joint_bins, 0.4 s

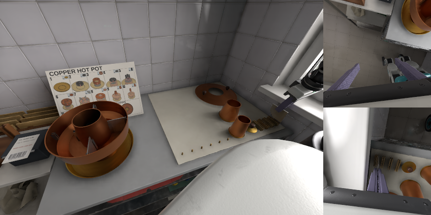R joints 94 125 -89 79 -96 77 -26, 121 -799 974, 16 -24 -96, 36 92 -17, 2. L joints -13 125 34 121 -52 87 -135, 331 290 1129, 0 0 -100, 0 -100 0, 128. Torso joints 391. Base. Head -40 40. Camera 136 -54 1370, 59 -49 -64, -64 -77 0

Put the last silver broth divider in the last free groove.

111 128 178 144 132 165 137 7 129 129 129 126 130 130 127 255 125 128 128 128 128 128
